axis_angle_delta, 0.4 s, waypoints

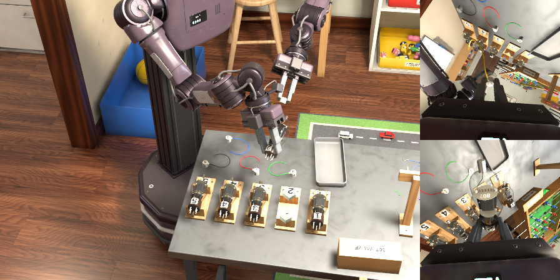R 635 -174 185, 46 -7 -89, 86 28 42, 34. L 521 -19 212, 48 -78 -40, 70 62 -36, 17. Camera 1541 -1025 1383, -59 43 -68, 62 78 -5

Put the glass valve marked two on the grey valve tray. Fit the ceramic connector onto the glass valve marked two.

right position: -2.2 0.9 1.5; rotation: 0.78 -0.37 -0.51 6.7; gripper: 0.0
left position: 2.7 -0.3 3.3; rotation: -0.89 -0.44 -0.07 14.0; gripper: 0.0
